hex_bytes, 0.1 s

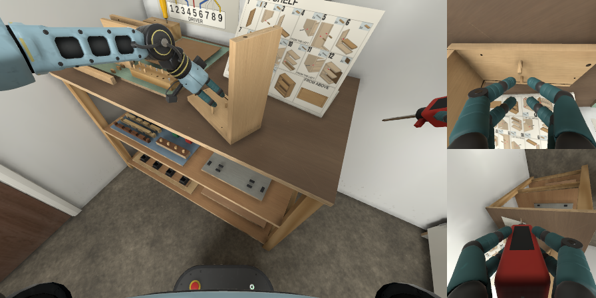R 400 198 236, 0 76 64, -64 49 -59, 29, tips 19 -22 129, 19 24 130, -19 26 130, -19 -25 130. L -29 339 470, 54 80 27, -54 8 84, 17, tips 18 16 131, 19 -16 131, -19 -16 131, -19 16 131. Base. Head 0 52. Camera 415, 0 79 62, 100 0 0

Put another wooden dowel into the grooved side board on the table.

800800800800800800DEC80080080080080080080080080080080080080A81481880D7CF84CD9A800800800800800800800800800800800800800800800800800
